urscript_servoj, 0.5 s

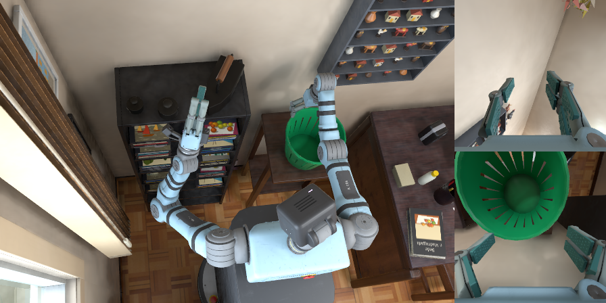R joints 70 0 45 0 -115 0, 553 -212 1126, 0 0 -100, 0 100 0, 120. L joints 39 32 132 2 -18 -51, 411 242 1588, 50 -22 84, -82 20 54, 60. Torso joints 488. Camera -128 334 2647, 33 -13 -93, -13 -99 9
servoj([1.2178, -0.0008, 0.7893, -0.0011, -2.0082, 0.0007]) # right
rq_move(0) # right
servoj([0.6782, 0.5562, 2.3090, 0.0390, -0.3214, -0.8854]) # left
rq_move(127) # left
set_torso([0.488])

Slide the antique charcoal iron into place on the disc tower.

servoj([1.2162, -0.0008, 0.7936, -0.0005, -2.0105, 0.0010]) # right
servoj([0.7881, 0.2454, 2.3837, 0.1980, -0.8858, -1.1561]) # left
